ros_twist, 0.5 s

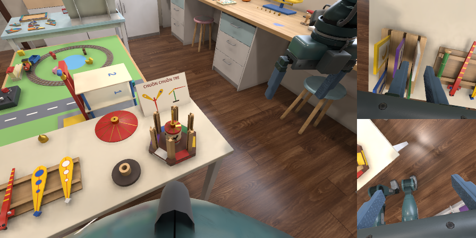R 419 -278 1013, 0 1 -100, 0 -100 -1, 110. L 267 625 875, -1 0 -100, 41 -91 0, 26. Base. Camera 109 -1 1260, 68 -1 -73, -2 -100 0

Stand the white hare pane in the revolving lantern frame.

right_twist: {linear: {x: 0.000, y: 0.000, z: 0.000}, angular: {x: 0.00, y: 0.00, z: 0.00}}
right_gripper: {position: 0.110}
left_twist: {linear: {x: -0.016, y: -0.008, z: -0.064}, angular: {x: 0.01, y: 0.00, z: 0.03}}
left_gripper: {position: 0.020}
cmd_vel: {linear: {x: 0.000, y: 0.000}, angular: {z: 0.000}}
